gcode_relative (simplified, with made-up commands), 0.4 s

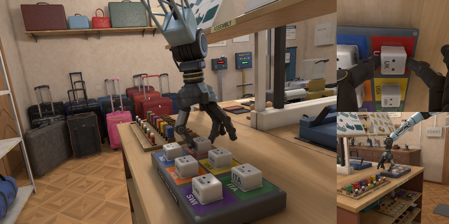R 682 -336 76, 5 -3 -100, 94 -33 5, 43, tips 0 -34 175, 30 95 177, 0 33 179, -30 94 176. Camera 247 -771 304, 58 78 -21, 79 -61 -9

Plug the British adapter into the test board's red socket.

G91 G1 X17.2 Y68.3 Z25.4 A0.0 B-0.2 C-0.1 S53.0
M100 (thumb) 0.0 -7.8 0.9
M100 (index) 0.0 16.1 -9.1
M100 (middle) 0.0 7.6 -0.6
M100 (ring) 0.0 15.1 -8.1
